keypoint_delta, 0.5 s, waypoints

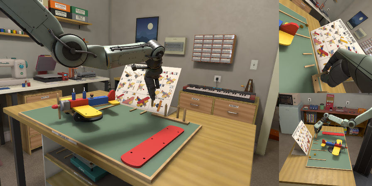R 79 213 888, 22 98 2, -11 1 99, 0, tips 20 43 148, 22 68 150, 8 53 77, -14 51 68. Base. Camera 332, 1 22 98, 100 -5 0

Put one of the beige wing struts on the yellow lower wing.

R325445491507497487506499496t501510497i502489496m500500500r500500500 B500500500
